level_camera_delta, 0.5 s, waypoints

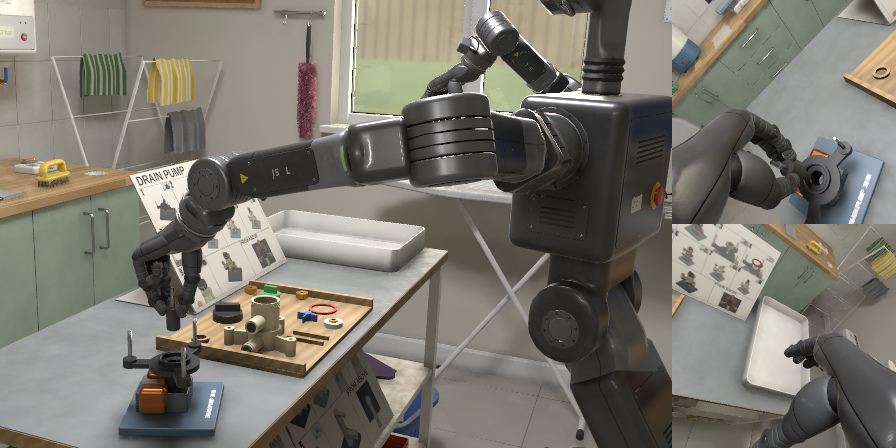R 237 169 1679, 0 100 0, -79 0 61, 96, tips 15 -12 123, 21 106 124, 4 106 125, -13 107 122, -28 104 102. L -215 373 1037, 0 100 0, 84 0 -54, 12, tips 15 -32 124, 23 -59 125, 6 -60 125, -10 -43 56, -22 -41 51. Base. Camera 539, 1 23 97, 100 -4 0

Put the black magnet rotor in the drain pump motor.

R499500500500500500500 L500536498500500500488t501487496i500506498m500506497r500500500l501501500
